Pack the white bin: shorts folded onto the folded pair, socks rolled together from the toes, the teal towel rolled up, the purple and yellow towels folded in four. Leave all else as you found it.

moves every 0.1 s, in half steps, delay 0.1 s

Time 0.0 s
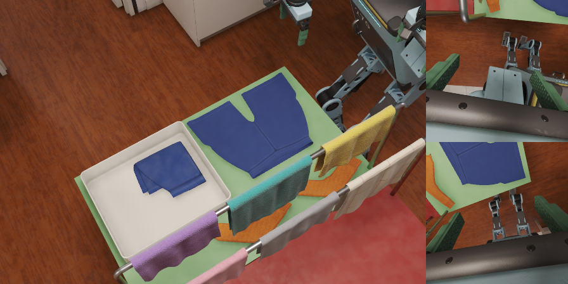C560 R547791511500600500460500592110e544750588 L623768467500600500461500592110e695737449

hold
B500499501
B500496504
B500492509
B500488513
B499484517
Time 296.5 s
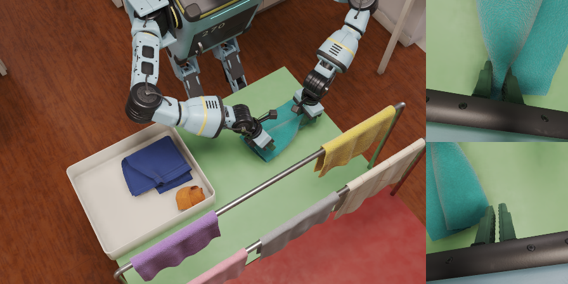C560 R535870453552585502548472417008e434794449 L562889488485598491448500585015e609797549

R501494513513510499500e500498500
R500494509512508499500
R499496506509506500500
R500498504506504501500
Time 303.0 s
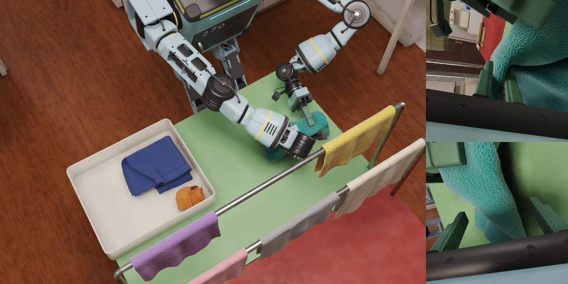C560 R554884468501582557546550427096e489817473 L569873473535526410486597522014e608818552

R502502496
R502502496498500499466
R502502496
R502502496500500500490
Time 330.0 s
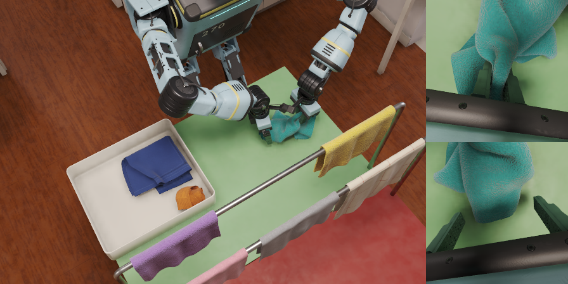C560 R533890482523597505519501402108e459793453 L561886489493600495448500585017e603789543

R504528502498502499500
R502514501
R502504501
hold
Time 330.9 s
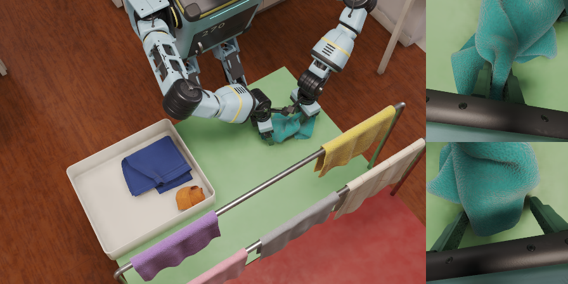C560 R535895483524597504516500401090e462798454 L561886489493600495448500585017e603788543

hold
hold
R502500501500500500490
hold
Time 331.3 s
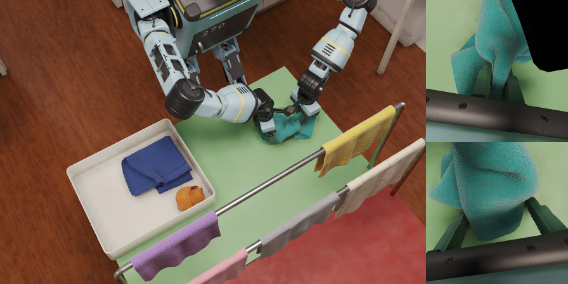C560 R537895483524597504516500401090e463798455 L561886489493600495448500585017e603788543

hold
hold
R500500500500500500490
R500498500
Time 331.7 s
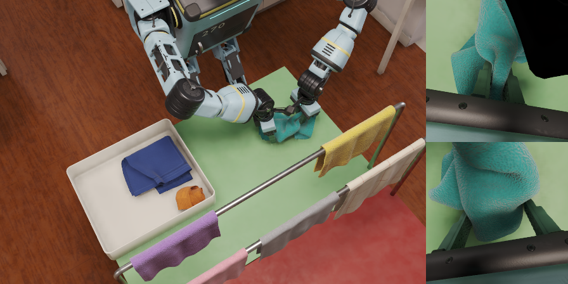C560 R537895483524597504516500401080e464798455 L561886489493600495448500585017e603788543

R500496500500500500490
R500494500
R500494500500500500490
R500492500
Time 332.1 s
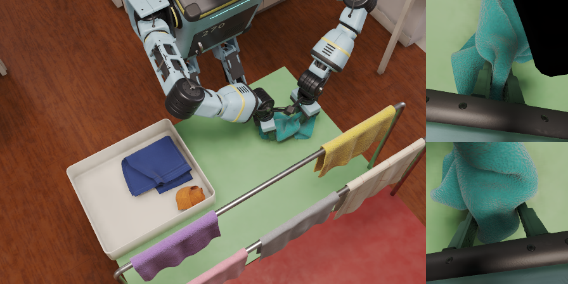C560 R537894483524597504516500401060e464798455 L561886489493600495448500585017e603788543

R500492500500500500490
R500494500
R500494500500500500490
R500494500
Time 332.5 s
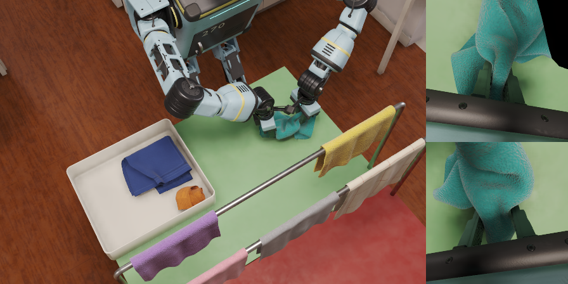C560 R537892483524597504516500401040e463797455 L561886489493600495448500585017e603788543

hold
R500498500
hold
hold
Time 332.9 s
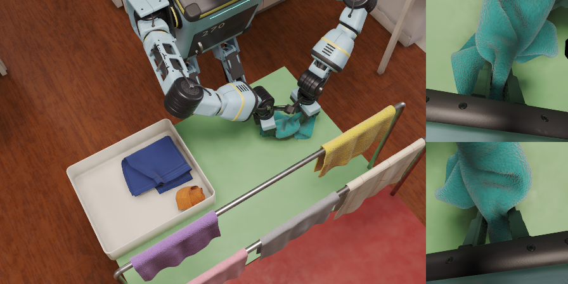C560 R537891483524597504516500401030e463797455 L561886489493600495448500585017e603788543

hold
R498500499500500500495
hold
R500500500500500500495
R500500500500500500495
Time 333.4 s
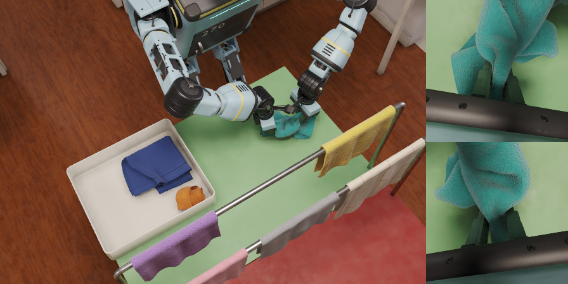C560 R537891483524597504516500401025e463796455 L561886489493600495448500585017e603788543

R500500500500500500495
R500500500500500500495
R500500500500500500495
hold
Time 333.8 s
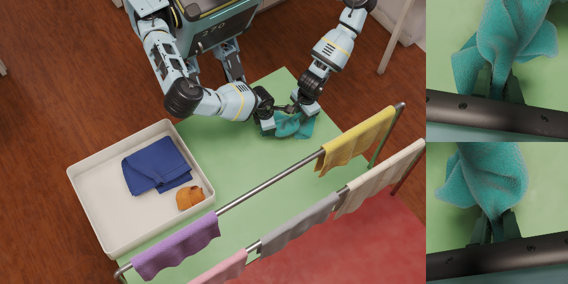C560 R537891483524597504516500401017e463796455 L561886489493600495448500585017e603788543

R500500500500500500495
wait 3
R500502500500500500496
R500502500500500500505
hold
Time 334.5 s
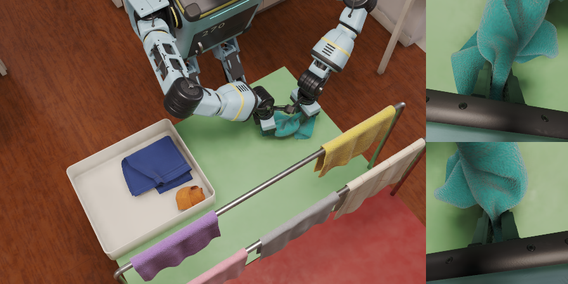C560 R537891483524597504516500401013e463797455 L561886489493600495448500585017e603788543

R500500500500500500505
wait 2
R497490497499494502500 L497494501e505504504
R495478496500488504500 L496488505e509506509
R493464492499484506500e496468500 L494478508500500500500e515504515
R491454491499482508500 L493470510e509490513
